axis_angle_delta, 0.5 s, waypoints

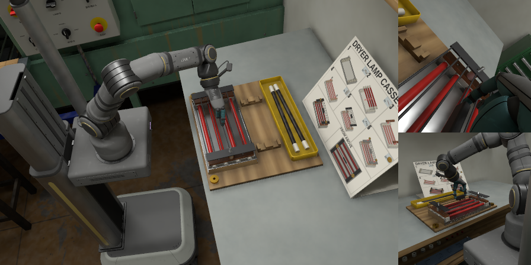R 452 13 103, -1 0 -100, 10 -99 0, 39, tips 12 4 105, 13 73 105, 5 38 52. Base. Camera 438 -778 1009, -6 63 -78, 99 -8 -13

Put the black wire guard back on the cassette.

position: 0.0 0.0 2.4; gripper: 5.4; thumb: 0.0 -1.2 -0.1; index: 0.0 1.3 0.0; middle: 0.0 -0.2 0.5
base: 0.0 0.0 0.0
